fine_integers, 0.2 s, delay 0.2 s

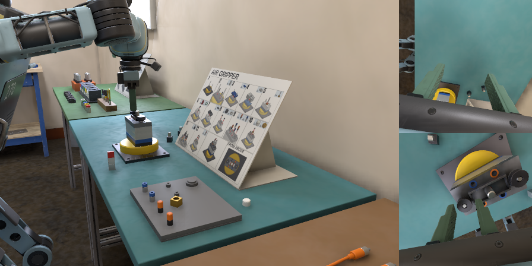R 444 75 148, 0 0 -100, -9 -100 0, 32. L 442 362 304, 0 0 -100, 99 17 0, 68. Base. Camera 359 -1083 381, 25 93 -28, 96 -27 -1
44446,7528,14784,31345,-1429,-56,3239,44158,36198,30434,20179,24003,-14,6778,0,0,0

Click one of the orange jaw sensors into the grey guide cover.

44565,2092,18389,31409,-1620,-14,3239,44138,36188,30456,20196,23996,-34,6778,9,-14,2
